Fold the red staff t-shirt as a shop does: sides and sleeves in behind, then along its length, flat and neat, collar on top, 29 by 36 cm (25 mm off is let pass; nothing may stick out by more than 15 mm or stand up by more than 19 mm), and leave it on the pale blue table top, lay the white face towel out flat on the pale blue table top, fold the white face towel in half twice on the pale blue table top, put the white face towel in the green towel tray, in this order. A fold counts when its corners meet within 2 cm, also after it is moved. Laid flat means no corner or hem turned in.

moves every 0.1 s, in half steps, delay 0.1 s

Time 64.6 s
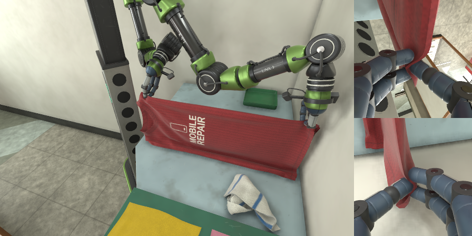C537 R601604376523592530526464589000t500492644i512504645m488502646e530585421 L463604431458587475466459415000t500505645i512492646m488493646e454599529

hold
hold
hold
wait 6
R495498497 L495500497
R493500492501500498500 L493502492
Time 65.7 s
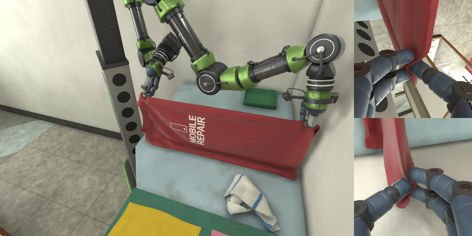C537 R601604376523592530526464589000t500492644i512504645m488502646e530585421 L463604431458587474466459415000t500505645i512492646m488493646e454599529

R490506480503500497500 L488506481499500502500
R486510473506500498500 L486512473
R484520467506500498500 L484522469499502502500
R485530471 L486532473499502502500
R493538490 L493540490
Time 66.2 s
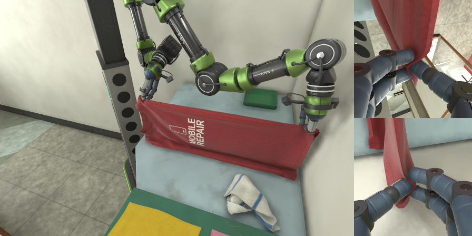C537 R599606372524591533526461588000t500492644i512504645m488502646e529584419 L461606427457587474467458415000t500505645i512492646m488493646e454598528

R500538508498500499500 L498540509499500498500
R509528531494500502500 L507530531501498496500
R514516546490500503500 L511518545502496493500
R518508553489500503500 L516508554502496491500
R519504555489500503500 L517506556503498491500
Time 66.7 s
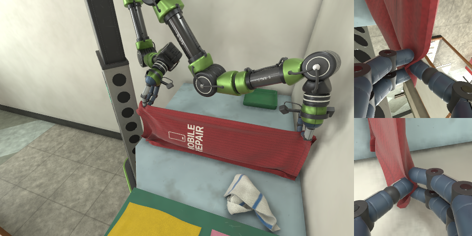C537 R600613374524592531526463589000t500492644i512504645m488502646e528586422 L462613429458587474466459415000t500505645i512492646m488493646e453599531

R519506555489500503500 L516508554503498491500
R518512553489500503500 L518514551504498493500
R517520549489500505500 L514522548502498493500
R516526547489500505500 L514528546502498493500
R514532546489500505500 L513534544502498493500
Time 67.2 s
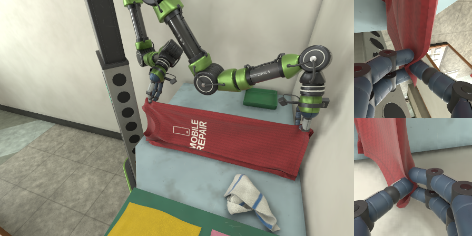C537 R604616384521595523527471592000t500492644i512504645m488502646e528589429 L466616440464590475466462414000t500505645i512492646m488493646e450602538

R513536544489500503500 L513538542502498493500
R513536542487500504500 L510540541502498493500
R515538542487498506500 L510540539500498494500
R514538540487498506500 L510538539500498494500
R514538540489500505500 L512538540500498494500
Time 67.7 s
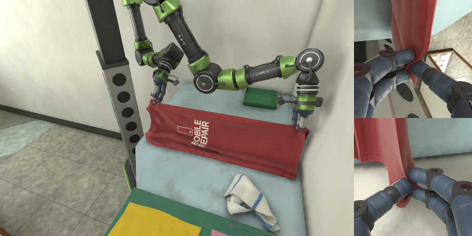C537 R608624393517597515528481594000t500492644i512504645m488502646e528591436 L469624448469592475465465413000t500505645i512492646m488493646e446603546

R512538540489500503500 L512538540502498493500
R513538542489500503500 L512540540502498493500
R512538540487500506500 L512540538502498493500
R512538540487500506500 L512540540502498493500
R515538542487500506500 L512540538500498494500
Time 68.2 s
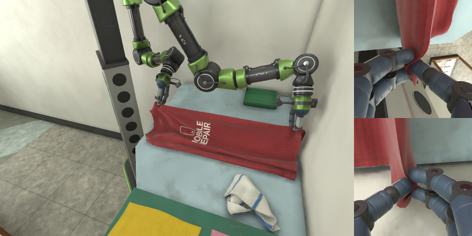C537 R611632401513599507529490595000t500492644i512504645m488502646e528592441 L473632456473593476465467412000t500505645i512492646m488493646e442604553

R515538542487500504500 L512540540500498494500
R512538540487500506500 L510540541500498494500
R512536540489500505500 L510540541500498494500
R513536542489500505500 L510540539500498494500
R514536540487500504500 L512540538500498494500
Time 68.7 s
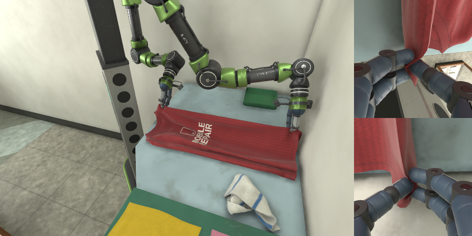C537 R614641409508600498529500596000t500492644i512504645m488502646e530592446 L476641465478594475465469412000t500505645i512492646m488493646e438604558

R515538542487500504500 L512538540498498494500
R515538542487500504500 L512538540498498494500
R513538542487500506500 L512540540498498494500
R513538542487500506500 L512540540500498494500
R514536540487500506500 L512540540500498494500
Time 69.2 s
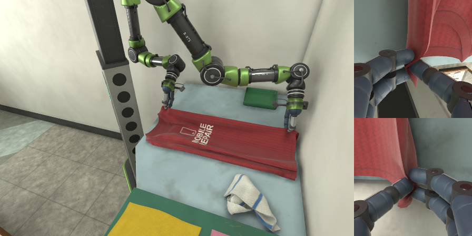C537 R617649418504599488529510595000t500492644i512504645m488502646e534590450 L479649473482595474465469412000t500505645i512493646m488493646e433604562

R514538540487500506500t500530480 L512538540500498494500
R514536540487500506500 L510540539500498494500
R513538542487500506500 L510540539498498494500
R512534538489500503500 L511536536498500494500
R510530534490500503500 L510532533498500494500
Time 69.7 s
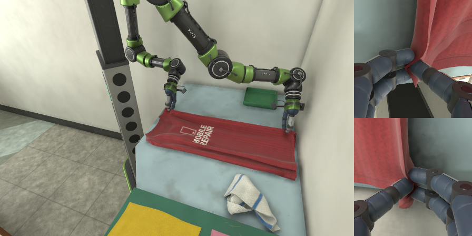C537 R621658426499598479528520594000t500492644i512504645m488502647e542584455 L482658481486595473465470411000t500505645i512493646m488493646e429603565

R508522525492500502500 L508524525
R503514518 L503516518
hold
R499500504498500501500 L499504504501498498500
hold
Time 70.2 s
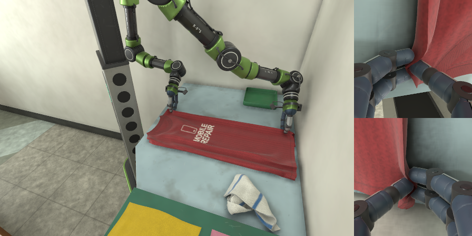C537 R622663430497596474528526592000t500492644i512504645m488502647e550578458 L484663486488595473465470411000t500505645i512493646m488493646e426603565

hold
hold
hold
R499498502 L497498503
R499498504 L497500505
R500498508502500499500 L500500508
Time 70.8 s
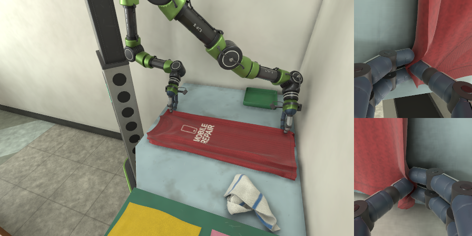C537 R623663431497596473528527592000t500492644i512504645m488502647e551577459 L484663486489596473465471411000t500505645i512493646m488493646e426603566

R501500510 L501502510
R502500512 L502502514
R502500514502498499500 L502502514
R502498512 L502500512
L500500508
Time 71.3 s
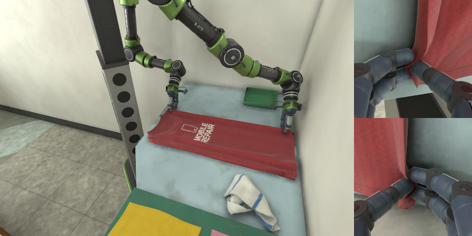C537 R623663433497597474528526593000t500492644i512504645m488502647e553575459 L485663488489596473465471411000t500505645i512493646m488493646e425602565

hold
L499500502
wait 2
R496498501499500498500t500526484i500480489m500477486 L498500501502500499500t500472481i500522488m500523487
R496498501499500496500t500511493i500496496m500494494 Lt500490492i500507495m500508494
R496496501t500491500i500513500m500514499 L498498501504500499500t500512499i500490499m500490499
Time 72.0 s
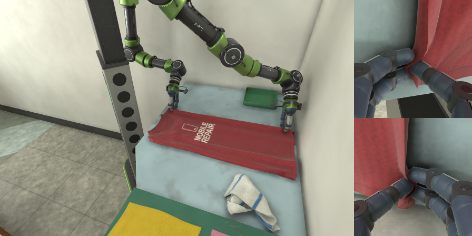C537 R624663434498597475527525593000t500492644i512504645m488502647e553575460 L485663489489596473465471411000t500505645i512493646m488493646e425602565

Rt500483502i500520501m500521500 L496496501t500520501i500484501m500484500
R499494502t500480503i500521502m500522501 L498494501t500522502i500482502m500482501
R497494503t500488502i500512502m500514501 L499494502t500514502i500488502m500488502
R497492503t500496501i500504501m500505501 L499494502t500505501i500496501m500496501
R497492503 L499494504t500499500
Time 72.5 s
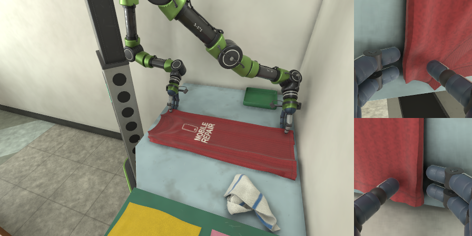C537 R624663434499597474528525593033t500475645i512524646m488524646e551576460 L485663489490596475465473410032t500526645i512476647m488476646e425602565

R499490502m500499500 L499492504t500499500i500501500
R499488504 L499490504
R499484504501500498500 L499486502
R499480502503500497500 L499482502503500497500
R497472503505500496500 L499474502
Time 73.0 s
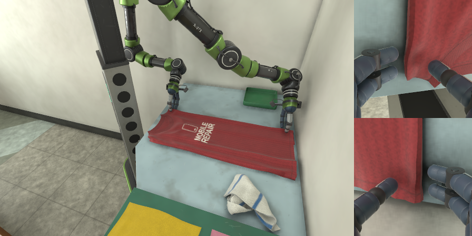C537 R624661434499597474527525593033t500474646i512524647m488524647e550577460 L486661489490596475465473410032t500525646i512476647m488476647e425602565

R496464501506500498500 L499466502505500496500
R496456501508500498500 L496458501508500498500
R496450501510500497500 L498452501510500497500
R498444501511500495500 L498446501511500497500
R498442499511500495500 L498444499511500497500
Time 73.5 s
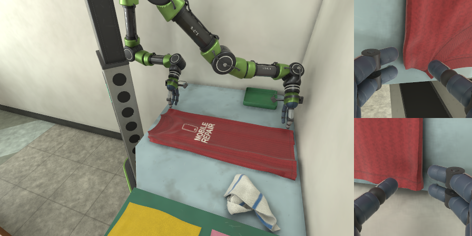C537 R624654435501598479528520594033t500474646i512524647m488524647e544582459 L486654490492597479464477409032t500525646i512476647m488476647e425602566

R498446499509500495500 L496448499510500497500
R496456501508500498500 L498456499508500498500
R496470501 L498472501
hold
hold
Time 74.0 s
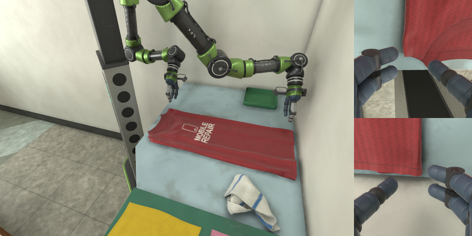C537 R624644435504599485528513595033t500474646i512524647m488524647e541585457 L486644490494599485464484408032t500525646i512476647m488476647e427603566

hold
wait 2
R498492501 L496494501
R498480501e502480499 L498480501e500482500
R498460501e502462499 L498462501e500464500
R498444501e502448499 L498446501e500448500
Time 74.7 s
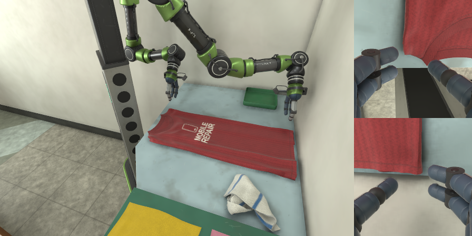C537 R624642435504599486528513595033t500474646i512524647m488524647e541585457 L486642490494599486464484408032t500525646i512476647m488476647e427602566

R496438501e500444500 L496440501e500446500
R496442501e502444499 L496444501e500446500
R498456501e502450501 L498458501e500450500
R498474501 L498476501
hold
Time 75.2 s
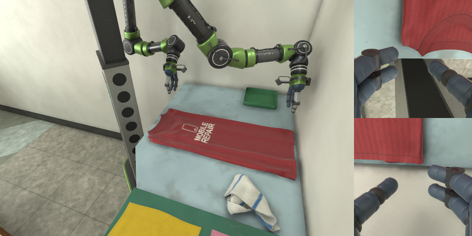C537 R624631435504599486528513595033t500474646i512524647m488524647e541574457 L486631490494599486464484408032t500525646i512476647m488476647e427591566

hold
hold
hold
B496502494
B487507481
B475513464
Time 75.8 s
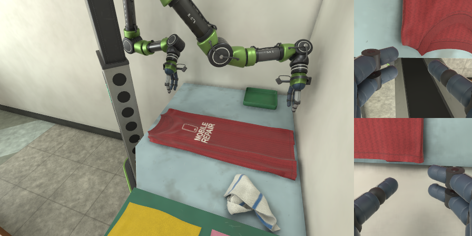C537 R624631434503599485529513595033t500474646i512524647m488524647e540573457 L486631490494599486464484408032t500525646i512476647m488476647e427590566

B465519449
B457523438
B453526431
L497500503499500498500 B453526430
B456525434
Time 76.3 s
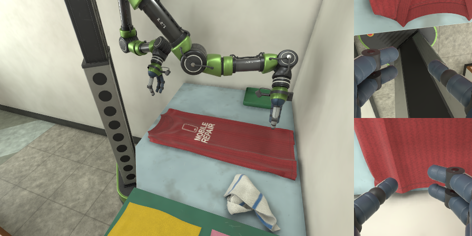C537 R587630403501599485546513588033t500474646i512524647m488524647e509573442 L462631484491599487447484417032t500525646i512476647m488476647e419590570

B462521442
B471516455
B482510471
B492504487
B497497488
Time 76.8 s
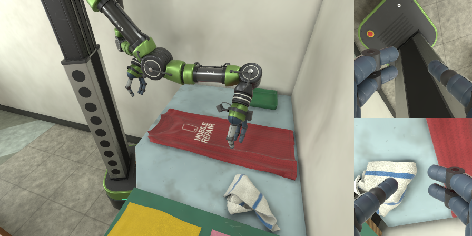C537 R546630381499599485562513578033t500474646i512524647m488524647e478572433 L438631484490599489432485428032t500525646i512476647m488476647e413590576

B497491477
B494487459
B491483445
B488480435
B487478430
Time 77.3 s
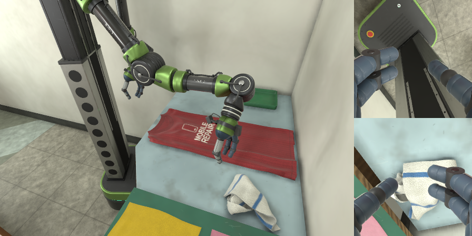C537 R530631361496599485570513570033t500474646i512524647m488524647e467573420 L434631475488599490425484436032t500525646i512476647m488476647e418590570

B487478428
B488480432
B489482440
B492486453
B495490468
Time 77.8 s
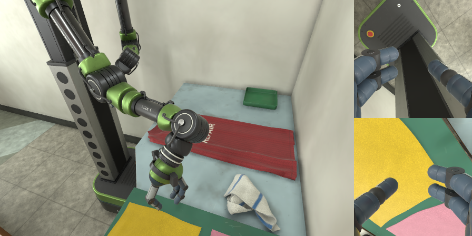C537 R483631323493599487585513551033t500474646i512524647m488524647e437573397 L418631457486599493411485457032t500525646i512476647m488476647e426590554

B498496484
hold
hold
hold
hold
